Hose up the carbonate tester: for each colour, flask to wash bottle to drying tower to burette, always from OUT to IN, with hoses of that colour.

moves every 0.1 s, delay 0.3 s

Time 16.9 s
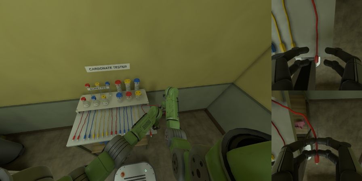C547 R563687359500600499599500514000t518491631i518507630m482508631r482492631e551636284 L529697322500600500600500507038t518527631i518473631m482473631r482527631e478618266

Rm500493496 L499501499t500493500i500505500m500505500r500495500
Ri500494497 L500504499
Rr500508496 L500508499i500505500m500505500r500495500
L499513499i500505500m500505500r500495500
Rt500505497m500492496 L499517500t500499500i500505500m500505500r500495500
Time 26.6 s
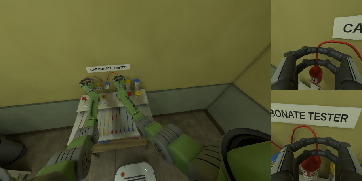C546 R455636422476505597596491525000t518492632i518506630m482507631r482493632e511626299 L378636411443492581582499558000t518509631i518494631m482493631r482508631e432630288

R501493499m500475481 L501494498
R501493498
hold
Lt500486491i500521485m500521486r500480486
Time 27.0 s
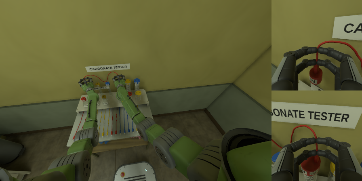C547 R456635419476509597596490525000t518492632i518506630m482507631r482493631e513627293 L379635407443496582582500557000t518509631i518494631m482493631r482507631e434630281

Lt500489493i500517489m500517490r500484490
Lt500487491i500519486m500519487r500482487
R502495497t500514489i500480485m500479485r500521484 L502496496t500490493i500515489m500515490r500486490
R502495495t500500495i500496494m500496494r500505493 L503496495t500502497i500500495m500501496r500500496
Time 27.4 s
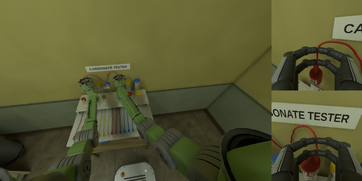C547 R456635418476509597596490525000t518492632i518506630m482507631r482493631e514628291 L379635406443496582582500557000t518509631i518494632m482493631r482507631e435630279

R503494492t500486500i500515499m500514499r500486498 L505497493500500500500t500514499i500484498m500485499r500515499
R504494488499501500500t500482500i500521500m500520500r500481499 L508497489499500500500t500518502i500479500m500480500r500519500
R508496479496501501500t500482502i500522503m500522501r500479501 L512498480496499498500t500517503i500479502m500481501r500519501
R511502468492501501500t500491500i500512501m500512501r500488501 L516500471493499495500t500511501i500489501m500490500r500510500
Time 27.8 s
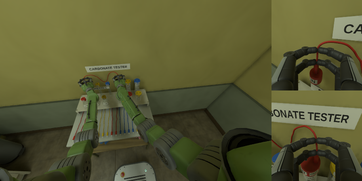C547 R457635417476508597596490525000t518490630i518506629m482508630r482492631e515629290 L380635405443496582582500558000t518510630i518494630m482492631r482509630e435631278

R513504456490501502500t500498499m500504500r500496500 L518503459490498492500t500503500
R515508446490501503500i500501500 L519505448488496491500t500499499
R518517443489501502500e520526461 L521512443486496490500t500497499e513502455
R521525445488502501500 L523520446485497489500
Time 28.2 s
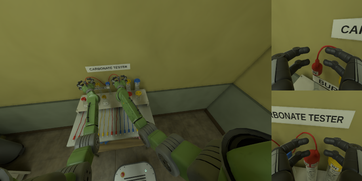C547 R459633408477515596597493524039t518472631i518527630m482528630r482473630e518635282 L384635397442504581581500558041t518530632i518473631m482473631r482527630e439631268

R522537453484502499500 L527531455484500489500
R525547461480503497500 L532540464483504488500
R527552467477503495500 L536547470482506487500
R529551469475503494500 L538547473481507487500
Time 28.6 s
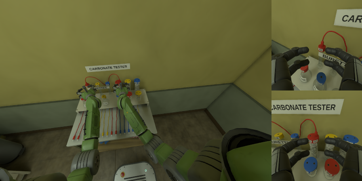C547 R466640386478529593597499523038t518473630i518527630m482527630r482473630e527643268 L393641376441528576579500561038t518527631i518473631m482473630r482527630e444630251

R531549469472503494500 L542544473479508487500
R532544470470503494500 L545541473477509487500
R533542468469503494500 L547539474475510486500
R534541466469503494500 L547539474474510487500
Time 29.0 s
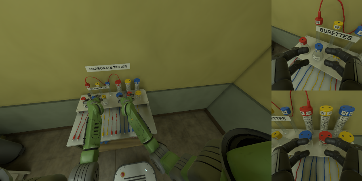C547 R477661372484559579598500520038t518473630i518527630m482527630r482473630e532645262 L409660363455556570584500554038t518527631i518473631m482473630r482527630e446629242

R535539462470503494500 L548535472474511488500
R536536458470503495500 L549531469474512489500
R536533454471503495500 L551527465473512490500
R534530454472503495500 L551524463472513492500
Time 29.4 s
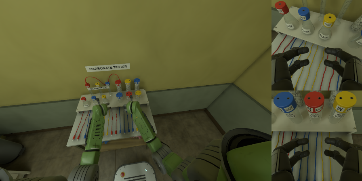C547 R491679358492587548599500517038t518473630i518527630m482527630r482473630e534644263 L428677352477583550591501541038t518527631i518473631m482473630r482527630e447626244

R528525462477503496500 L547520465474513493500
R520517474484502497500 L539516471479511495500
R512510486491501498500 L526512480485507497500
R505504494496501499500 L513507489491503498500
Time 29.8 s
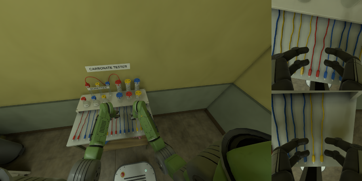C547 R504692339498599512599500514038t518473630i518527630m482527630r482473630e537644262 L450688337495598519597501523038t518527631i518473631m482473630r482527630e448622250

L504503496
L501501498499500500500
hold
hold
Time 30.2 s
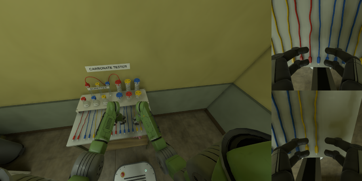C547 R508696333500600501599500513038t518473630i518527630m482527630r482473630e537643262 L459692330500600501599500514038t518527631i518473631m482473630r482527630e450621253

hold
hold
hold
R499501500 L501500500
hold
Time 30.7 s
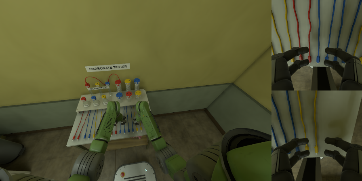C547 R508696333500600501599500512038t518473630i518527630m482527630r482473630e537643262 L460692330499600501599500514038t518527631i518473631m482473630r482527630e450621253

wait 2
R500503499t500505500i500495500m500495500r500505500
R499508499
R499514499499499500500
R498518500t500502500i500495500m500495500r500505500
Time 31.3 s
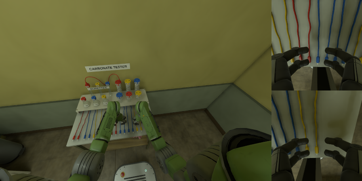C547 R508696334500600501599500512037t518474630i518527630m482526630r482474630e537643262 L460692330499600501599500514038t518527631i518473631m482473630r482527630e450621254

R499520500i500495500m500495500r500505500
R499518500t500502500
R500514499t500503500i500495500m500495500r500505500
R500509499t500503500i500495500m500495500r500504500
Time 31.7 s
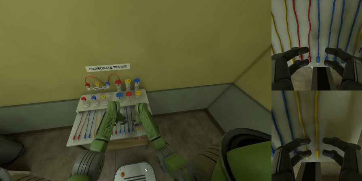C547 R507704334500600500599500513026t518479630i518520630m482520630r482480630e537644263 L460692330499600501599500514038t518527631i518473631m482473630r482527630e450621254

R500504499t500504500r500504500
R501502499t500504500i500495500m500495500r500504500
Rt500504500i500496500m500495500r500504500
Rt500504500i500495500r500504500
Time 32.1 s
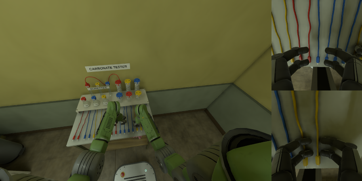C547 R507708334500600500599500513018t518482630i518515630m482515630r482484630e537645263 L460692330499600501599500514038t518527631i518473631m482473630r482527630e450621254

Rt500504500i500495500m500495500r500504500
Rt500504500m500496500r500504500
R502500499t500504500i500496500m500496500r500504500
R502496499t500504500i500496500m500495500r500505500
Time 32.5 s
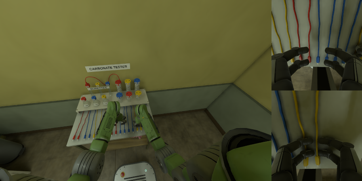C547 R507708334500600500599500513008t518486630i518510630m482510630r482487630e537645263 L460692330500600501599500514038t518527631i518473631m482473630r482527630e450621254

R503488500t500504500i500495500m500495500
R506479502t500505500i500495500m500495500r500505500 L503499499
R516474510t500505500i500495500m500494499r500506499 L515501500
R529473518t500501499i500498499m500498498r500502498 L529503500
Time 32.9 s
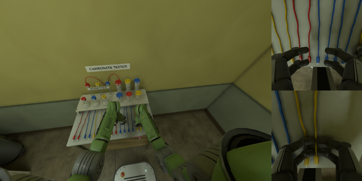C547 R508706334500600500599500513001t518490631i518506631m482507632r482489631e537645262 L460692330499600501599500514038t518527631i518473631m482473630r482527630e450621254

R543475527t500504497i500494496m500493496r500507496 L546505501
R552477533500499500500t500506495i500490494m500490494r500510494 L559506502
R553480533t500508495i500489493m500488493r500512493 L565507503500501499500
R548482530 L562507502
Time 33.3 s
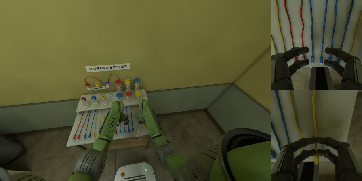C547 R519695341500600500599500513000t518490632i518506632m482506632r482490632e539642267 L471693331499600500599501514038t518527631i518473631m482473630r482527630e453622256

R533486521 L547505501
R519491512 L530503500500500499500
R507495504 L514501499
R502497501 L505500499
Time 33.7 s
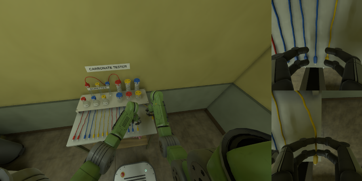C547 R537688353499600500599501514000t518491632i518506632m482506632r482490632e542638277 L494696331499600500599501513038t518527631i518473631m482473630r482527630e462622262

R499499499500500499500
hold
hold
L500499499
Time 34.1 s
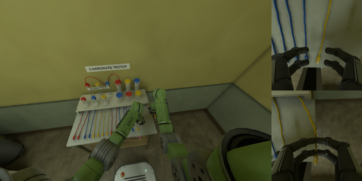C547 R540687355500600500599500514000t518491632i518506632m482506632r482490632e543637279 L499697332500600500599500513038t518527631i518473631m482473630r482527630e464622264

hold
hold
R499498498
L499499499
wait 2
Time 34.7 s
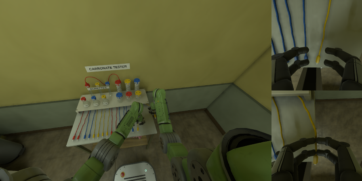C547 R540687355500600500599500514000t518491632i518506632m482506632r482490632e543637278 L499697332500600500599500514038t518527631i518473631m482473630r482527630e464622264

L501502499500502500500t500498500i500503500m500502500r500498500
R499499499 L503506499500505500500t500495500i500505500m500505500r500496500
L506512499500509500500
L507517499500512500500i500505500m500505501r500496501
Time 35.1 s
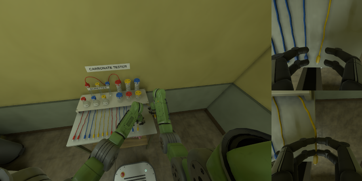C547 R539687354500600500599500514000t518491632i518506632m482506632r482490632e543637278 L499697332500600500599500513038t518527631i518473631m482473630r482527630e464622264

L506518500500510500500t500498500i500505500m500505501r500496501
L503517500500506500500t500498500i500505500m500505500r500495500
L501513500501503499500t500497500i500505500m500505500r500495500
L500509499t500497500i500505500m500505500r500495500
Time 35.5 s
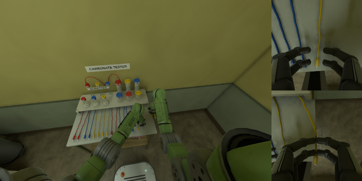C547 R539687354500600500599500514000t518491632i518506632m482506632r482490632e543637278 L502704332500600499600500499027t518522631i518479631m482479631r482523631e466623266

Lt500496500i500505500m500505500r500495500
L499501499500500500500t500497500i500505500m500505500r500495500
Lt500496500i500505500m500505500r500495500
Lt500496500i500505500m500505500r500495500
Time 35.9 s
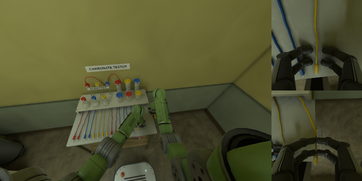C547 R539687355500600500599500514000t518491632i518506632m482506632r482490632e543637278 L502707332500600500600500496018t518519631i518485630m482485631r482517631e466625267

Lt500496500i500505500m500505500r500495500
Lt500496500i500505500m500505500r500495500
L499499498t500496500i500505500m500505500r500495500
L499496498t500496500i500505500m500505500r500495500
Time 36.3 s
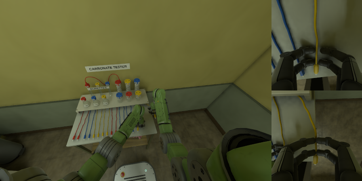C547 R539687355500600500599500514000t518491632i518506632m482506632r482490632e543637278 L502708332500600500600500496007t518514630i518491630m482490630r482511630e466625267

L499486499t500496500i500505500m500505500r500494500
L498475502t500495500i500506500m500504499r500498499
R498497500502500500500 L496463509502499500500t500494499m500502498
R496495502504501500500 L492457516504498500500t500497498i500504497m500506497r500494497
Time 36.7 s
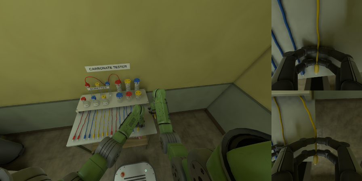C547 R539687354500600500599500514000t518491632i518506632m482506632r482490632e543637278 L502705332500600500600500496000t518511631i518494632m482492632r482509632e466624266

R492489507511502501500 L483457524511496500500t500495496i500508494m500509495r500490495
R487483512518504501500 L473461528517493499500t500493494i500511492m500512493r500487493e485495486
R482477516524505501500 L465466531523491500500m500512493
R479475518527506501500 L461468533527489500500
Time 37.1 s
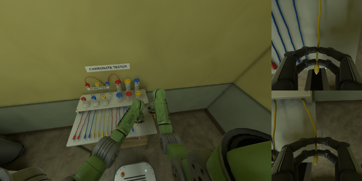C547 R538685356500600507599499513000t518491632i518506632m482506632r482490632e542638276 L499689339500600507600500499000t518510632i518494632m482492632r482509632e464620265

R479474520529506500500 L460471533529488502500i500511493
R479474521529505500500 L460471533529488503500
R478473522528504500500 L459471533527489504500
R476472523525503499500 L457471532525490504500
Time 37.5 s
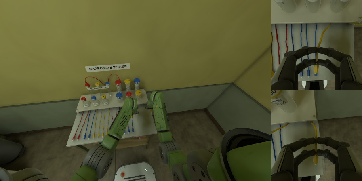C547 R530675365501591542600497504000t518491632i518506632m482506632r482490632e541642267 L484676354497591541599497513000t518510632i518495632m482493632r482508632e457623256

R472469524522500499500 L453469529523490505500
R468467525520498499500 L449467526521491505500
R466466525519497499500 L447466524518492505500
R465465525518496499500 L446466523517492505500
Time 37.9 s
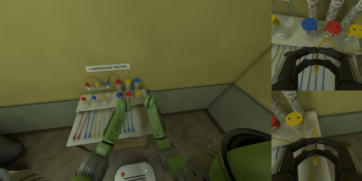C547 R520663376504571571600496499000t518491632i518506632m482506632r482490632e539644262 L465663368484571569596496527000t518510632i518495632m482493632r482508632e453626251

R465464526517495499500 L445465523517492505500
R466466526517495500500 L446466523516492506500
R466466526517495500500 L446465524516491506500
R467467526517495500500 L447467524516492506500
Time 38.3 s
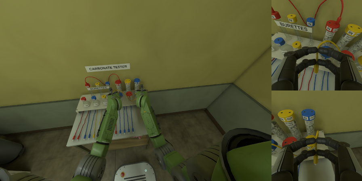C547 R506648387500551586600494503000t518491632i518505632m482506632r482490632e535643267 L443648378472551581593494536000t518510632i518495632m482493632r482508632e450628251

R469471529517496501500 L451471526516493507500
R473477531516497501500 L457476529515494507500
R477484535515497501500 L464484534514496507500
R482490537514498501500 L471491537513498507500
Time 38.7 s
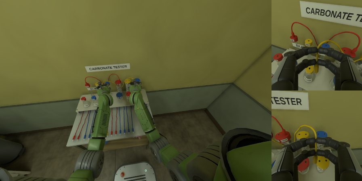C547 R492634399495529596599493507000t518491632i518506632m482505632r482490632e529641274 L421634389459529586589493545000t518510632i518495632m482493632r482508632e447629258

R486495535513499501500 L477496535511499506500
R489497531511499501500 L481496530509499505500
R492498522508499501500 L487497521507500504500
R495498513505499501500 L492497513505500502500
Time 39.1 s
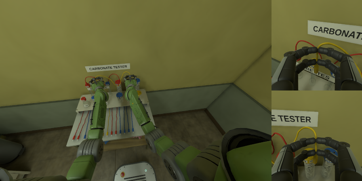C547 R483629414492509599599493509000t518491632i518506632m482505632r482490632e524636284 L407629403453509588588493547000t518510632i518495632m482493632r482508632e443629271

R498498506503500500500 L497498506503500501500t501494496i500510494m500511494r500490494
R500498502502500500500 L499498502t501495497i500507496m500508496r500492496
R501499500 Lt500496497i500506496r500493496
hold
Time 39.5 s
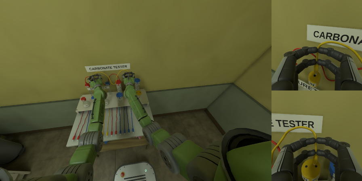C547 R480628421491501600599493509000t518491632i518506632m482505632r482490632e521632290 L403628410453501588588492547000t518510632i518495632m482493632r482508632e442629277

L501499500
hold
hold
R501498499
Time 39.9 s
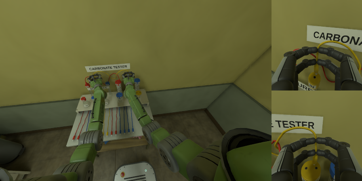C547 R480628422491500600599493509000t518491632i518506632m482505632r482490632e521632290 L402628410453500588588493547000t518510632i518495632m482492632r482508632e441629278

hold
hold
R502499499
R503498499 L502498498
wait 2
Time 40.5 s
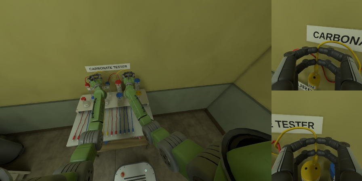C547 R480628422491500600599493509000t518491632i518506632m482505632r482490632e521632290 L402628410453501588588493547000t518510631i518495632m482492632r482508632e441629278

hold
R500500496500500497500 L501500497500500502500
R500502494501500494500 L503502495499500504500
R500504494501500492500 L503504495498500505500
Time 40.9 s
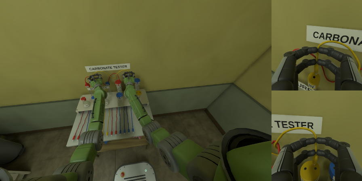C547 R481628422491500600599493509000t518491632i518506632m482505632r482490632e521632290 L403628410453501588588493547000t518510631i518495632m482492632r482508632e442629278

R500505496501500493500 L502504496498500505500
R501506500 L500505499
R501506503500500499500 L499506502
R501506503 L499506503
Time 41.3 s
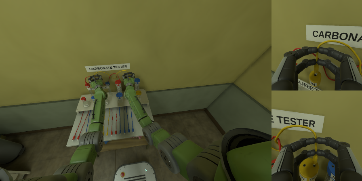C547 R480630420491500600598483509000t518491632i518506632m482505632r482490632e522633289 L403630409453500588588499547000t518510631i518495632m482492632r482508632e442630277

R501506502 L500506502
R501506499 L501504499
R502506497 L501503498i500507496r500492496
L501503498t500495497m500509495r500491495
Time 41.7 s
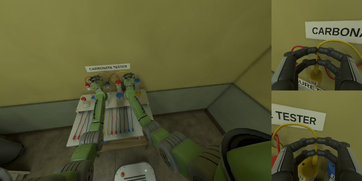C547 R480632422491499600598482509000t518491632i518506632m482505632r482490632e521632290 L403632410453499588588500547000t518510631i518495632m482492632r482508632e442630278

R501505499 Lt500494497i500509495m500510495
Lt500494496i500509494m500511494r500490494
Lt500493496i500510494r500489494
Li500511493m500512493r500488493
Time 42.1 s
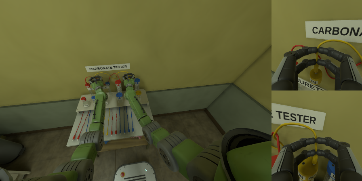C547 R480632422491499600598482509000t518491632i518506632m482505632r482490632e521632291 L403632411453499588588500547000t518510631i518495632m482492632r482508632e441631279

R501506499t500509495i500487492m500487492r500514492 L500504499t500491494i500513491m500514491r500486491
R501514499t500514490i500480485m500480485r500521486 L500512499t500486491i500520485m500521485r500479485
R501521500t500518487i500474479m500474479r500527480 L500520500t500482487i500525479m500527479r500474479
R501527500 L500526500i500526479m500527479r500474479
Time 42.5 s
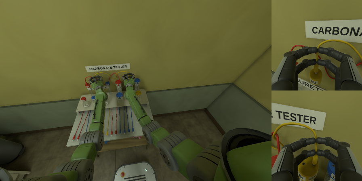C547 R480632422491499600598482509000t518491632i518506632m482505632r482490632e521632291 L403632411453499588588500547000t518510631i518495632m482493632r482508632e441631279

R501531500 L500529500
R501531501 L499533501r500474480
R501535502 L499537502
Rt500517486 L498537502
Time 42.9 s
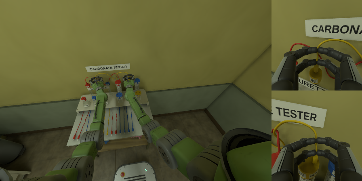C546 R479635425491497600598482508000t518492632i518506632m482505631r482491631e519631295 L403635413453497588588499547000t518509631i518495632m482493631r482508631e441632283

L498537502
R502534502
hold
R502533502 L498535502
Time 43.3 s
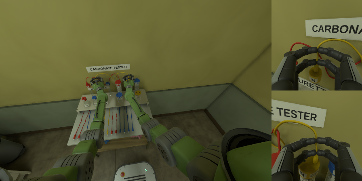C546 R479636426491496600598483508000t518492631i518506632m482506631r482491632e518630298 L402635415453496588588499547000t518509632i518495632m482493631r482508631e440632286

R502526502 L498528502
R502519502 L498521502
R502518503 L497520503
R502519503 L497521502
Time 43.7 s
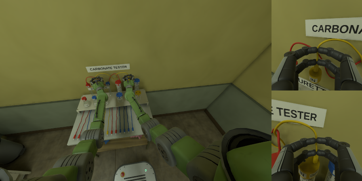C546 R479635426491497600598483508000t518492631i518506632m482505631r482491632e519630298 L402635415453496588588499547000t518509632i518495632m482493631r482508631e440631286

R502524502 L497526501
R502529502498500499500 L498531500
R502532502 L498534500
R502534502 L499533502
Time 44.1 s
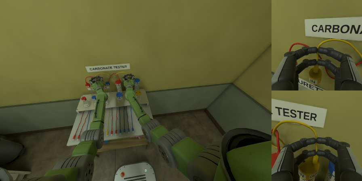C546 R479635425491498600598482509000t518492631i518506632m482505631r482491631e519631296 L402634414453497588588499547000t518509632i518495632m482493631r482508631e440631284

R502535502 L499534502
hold
hold
R502522501 L500522501
